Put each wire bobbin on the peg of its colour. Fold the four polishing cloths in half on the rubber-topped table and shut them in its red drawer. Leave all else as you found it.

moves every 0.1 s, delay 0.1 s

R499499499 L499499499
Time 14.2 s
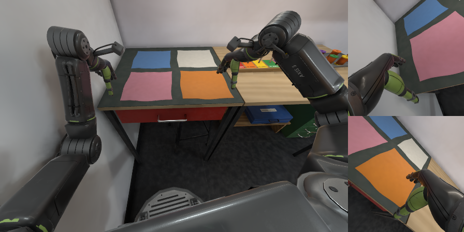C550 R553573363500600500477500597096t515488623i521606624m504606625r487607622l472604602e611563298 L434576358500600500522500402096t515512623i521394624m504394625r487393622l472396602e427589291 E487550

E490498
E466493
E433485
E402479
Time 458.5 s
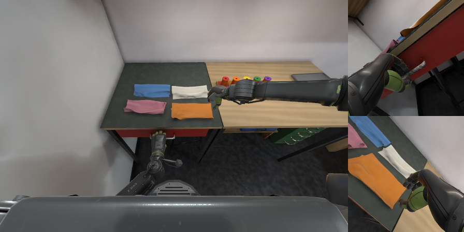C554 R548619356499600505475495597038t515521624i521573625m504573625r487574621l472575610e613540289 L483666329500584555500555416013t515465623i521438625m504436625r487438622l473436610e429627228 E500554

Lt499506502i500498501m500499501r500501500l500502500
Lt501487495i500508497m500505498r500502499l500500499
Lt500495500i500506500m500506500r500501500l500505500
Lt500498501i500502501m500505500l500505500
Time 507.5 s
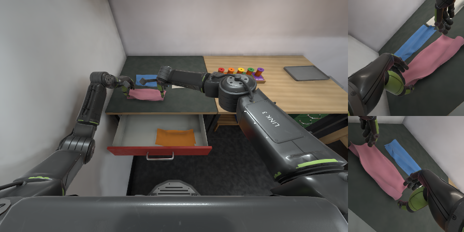C554 R479629387499600502475498597045t515517624i521577626m504577625r487577622l472579609e543561314 L433628390504599512475513404045t515483624i521423626m504423626r487423622l473420609e415602288 E500554

hold
R501499498
hold
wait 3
R502498498 L502498498
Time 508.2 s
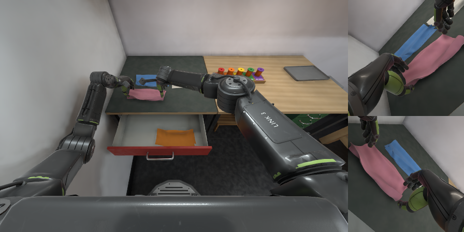C554 R479629387499600503475497597045t515517624i521577626m504577625r487577622l472579609e543562314 L432628390503599512475513404045t515483624i521423626m504423626r487423622l473420609e415602288 E500554

hold
hold
hold
R501500498 L500499499499500500500
R500501498t500501500i500499500r500498500l500498500e496507499 L500500500t500499500r500501500l500501500
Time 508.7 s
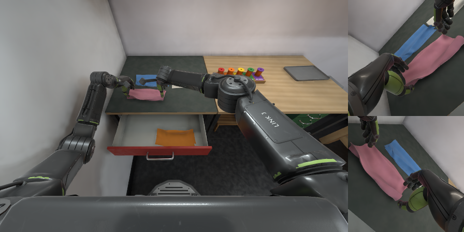C554 R479629387499600503475497597045t515517624i521577626m504577625r487577622l472579609e543562314 L432628390503599512475513404045t515483624i521423626m504423626r487423622l473420609e415603288 E500554

R498503498t500506500i500497500m500499500e495510497 L498503501498500500500
R497506497501500500500t500505500i500495500m500495500r500496500l500496500e494511497 L496505501498500501500t500498500i500502500m500502500l500502500
R495507497i500498500m500498500e491509497 L496507501497500501500t500499500i500501500r500501500
R496508497t500501500i500498500m500497500e491510496 L496508501497500501500
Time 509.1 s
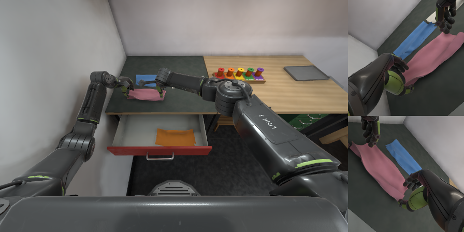C554 R478631387499600503475497597038t515521624i521573626m504574625r488575622l472576609e542565313 L431630390502600509475509404043t515482625i521424626m504424626r487423622l473422609e415601289 E500554

R498507498t500504500i500497500e493511496 L498507501498500501500
R499507498t500499500i500499500m500499500e494509496 L500506500
R501506499t500499500m500499500e494507497 L501506499
R501505499t500498500 L501506499499500500500
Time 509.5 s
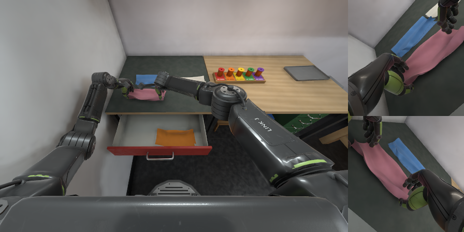C554 R476635387499600503475496597035t515522624i521571626m504573625r488573622l472575609e540569312 L430634391502600506475506403042t515482625i521424626m504425626r487424622l473422609e416600290 E500554

R501506498 L501506499
R501506498 L501506499
R501506498 L500506499
R501506498 L500505499
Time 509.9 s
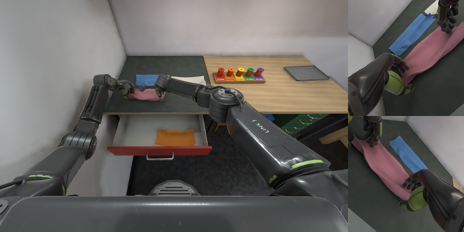C554 R476638387499600503475497597036t515521624i521572626m504572625r488573622l472575609e539571311 L430638391502600505474505403042t515482625i521424626m504425626r487424622l473422609e417601291 E500554

R501506499 L501505499
R501505499 L501505499499500501500
R501502498 L501503499
R502500498
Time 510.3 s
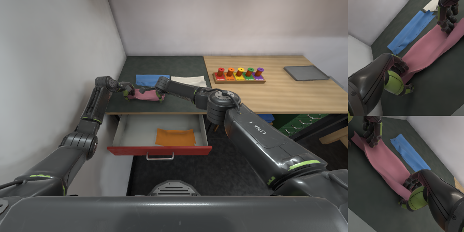C554 R476641387499600503475497597036t515521624i521572626m504572625r488573622l472575609e537572310 L430640391501600504474504403042t515482625i521424626m504425626r487424622l473422609e418601291 E500554

hold
hold
hold
R501499499t500503500i500498500m500499500r500493500l500493500 Lt500497499i500503499m500502499r500508500l500507500
Rt500508499i499496499m500498500 L501499500t500492499i500506499m500503499
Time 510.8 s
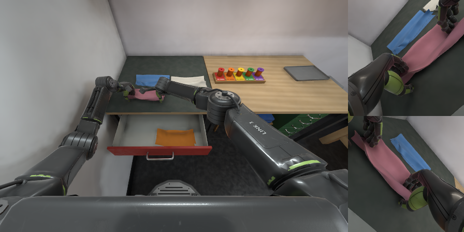C554 R476641387499600504475496597036t515521624i521572626m504572625r488573622l472575609e537572310 L430641391501600504474504403042t515482625i521425626m504425626r487424622l473422609e418601291 E500554

R500498499t500503500i500498500m500499500 Lt500498500i500502500m500501500
R500498500t500506499i500496500m500498500r500497500l500497500 L502498500t500495500i500503500m500502500l500503500
Rt500501500i500499500m500499500 L501498500t500501500i499500500m499500500r500501500
R501498499t501506498i500497499m500498499 L501498501t500495499i500503499m500502499r500502500l500502500
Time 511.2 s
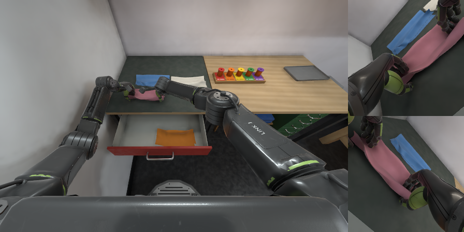C554 R476641387499600504475496597027t515527624i521568625m504570625r488566622l472568609e536573310 L430641391501600504474504403034t515477624i521429625m504428625r487432622l473430609e418601291 E500554

R501498499t501511497i500494498m500496499r500498500l500498500 Lt500498500i500504500m500505500r500500499l499500500
R501498500t501512497i500494499 L502498500i500501500m500501500r500501500l500501500
Lt500498501i500502501m500503501r500501500l500501500
R501499499t500505499i500497500m500498500r500499500l500499500 L501498500t500500501i500499500m499500500r500503500l500503500
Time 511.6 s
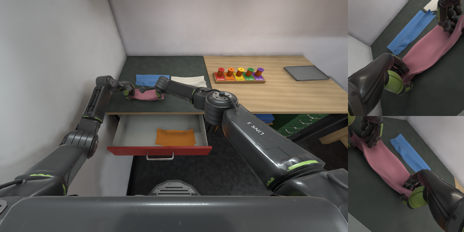C554 R476641388499600503476496597012t516538621i521562624m504567624r488564622l472566609e535572310 L430641392501600504474504403028t515474624i521432625m504431625r487433622l473431609e418600292 E500554

R501499499i500497500m500497500r500498500l500498500 L501499500t500495499i500503499m500502499r500503500l500503500
R501498499t500502500 L502499500t500499500i500501500m500501500r500504500l500504500
R501498499t500503500i500497500m500497500r500497500l500497500 Lt500494499i500504500m500502500
Lt500498501i500502501m500503501r501500500l500501500
